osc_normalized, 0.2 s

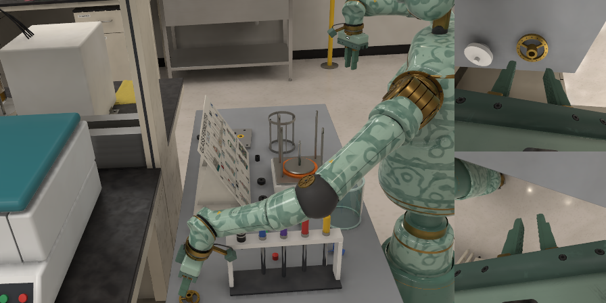R 389 -368 342, 0 0 -100, 88 -48 0, 22. L 472 597 57, 31 13 -94, -34 94 2, 45. Base. Camera -157 1298 982, 48 -72 -50, -85 -53 -6

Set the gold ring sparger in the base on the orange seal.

[0.000, 0.000, 0.000, 0.000, 0.000, 0.000, 0.59, -0.012, -0.016, -0.088, 0.000, 0.000, 0.000, 0.18, 0.000, 0.000, 0.000]
